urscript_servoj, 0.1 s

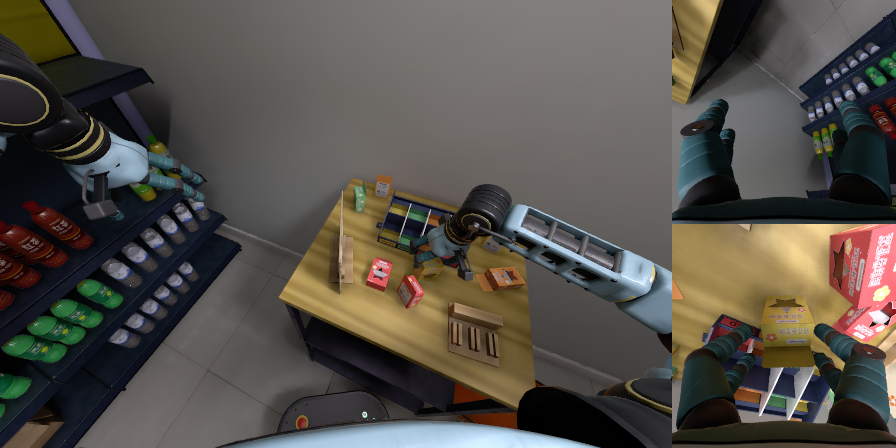R joints 27 69 -38 125 -118 85 136, 421 -278 70, 21 2 -98, 0 100 2, 63, tips 19 -40 131, 19 40 131, -19 42 131, -19 -42 131. L joints 82 65 -55 120 83 -105 -28, 461 270 292, 34 3 -94, -20 98 -4, 112, tips 19 66 131, 19 -66 131, -19 -66 131, -19 66 131. Torso joints 730. Base. Camera 130 -8 575, 64 -7 -77, -10 -99 0
servoj([0.4793, 1.1958, -0.6615, 2.1884, -2.0654, 1.4804, 2.3801]) # right
rq_move(111) # right
set_thumb([0.019, -0.040, 0.131]) # right
set_index([0.019, 0.040, 0.131]) # right
set_middle([-0.019, 0.042, 0.131]) # right
set_ring([-0.019, -0.042, 0.131]) # right
servoj([1.4313, 1.1344, -0.9661, 2.0873, 1.4513, -1.8255, -0.4911]) # left
rq_move(0) # left
set_thumb([0.019, 0.066, 0.131]) # left
set_index([0.019, -0.066, 0.131]) # left
set_middle([-0.019, -0.066, 0.131]) # left
set_ring([-0.019, 0.066, 0.131]) # left
set_torso([0.730])
set_base([0.000, 0.000, 0.0000])

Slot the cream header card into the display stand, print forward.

servoj([0.4961, 1.2039, -0.6464, 2.2069, -2.0376, 1.5052, 2.3789]) # right
rq_move(124) # right
set_thumb([0.019, -0.037, 0.131]) # right
set_index([0.019, 0.036, 0.131]) # right
set_middle([-0.019, 0.038, 0.131]) # right
set_ring([-0.019, -0.039, 0.131]) # right
set_base([0.000, 0.000, 0.0002])
